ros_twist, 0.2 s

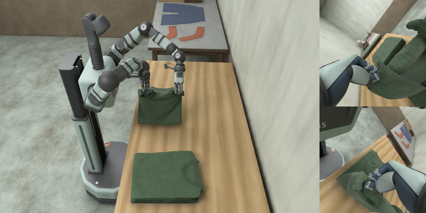R 310 -42 255, 0 -24 -97, 0 97 -24, 1, tips 12 26 105, 18 40 105, 2 40 106, -11 40 103. L 504 -51 256, 0 -25 -97, 0 97 -25, 1, tips 12 -29 105, 18 -43 106, 2 -42 106, -11 -40 103. Base. Camera 486 -1198 1188, -5 74 -67, 100 6 -1

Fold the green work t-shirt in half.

right_twist: {linear: {x: 0.000, y: 0.000, z: 0.000}, angular: {x: 0.00, y: 0.00, z: 0.00}}
right_gripper: {position: 0.000}
right_thumb: {thumb_x: 0.000, thumb_y: 0.000, thumb_z: 0.000}
right_index: {index_x: 0.000, index_y: 0.000, index_z: 0.000}
right_middle: {middle_x: 0.000, middle_y: 0.000, middle_z: 0.000}
right_ring: {ring_x: 0.000, ring_y: 0.000, ring_z: 0.000}
left_twist: {linear: {x: 0.000, y: 0.000, z: 0.000}, angular: {x: 0.00, y: 0.00, z: 0.00}}
left_gripper: {position: 0.000}
left_thumb: {thumb_x: 0.000, thumb_y: 0.000, thumb_z: 0.000}
left_index: {index_x: 0.000, index_y: 0.000, index_z: 0.000}
left_middle: {middle_x: 0.000, middle_y: 0.000, middle_z: 0.000}
left_ring: {ring_x: 0.000, ring_y: 0.000, ring_z: 0.000}
cmd_vel: {linear: {x: -0.008, y: 0.254}, angular: {z: 0.01}}
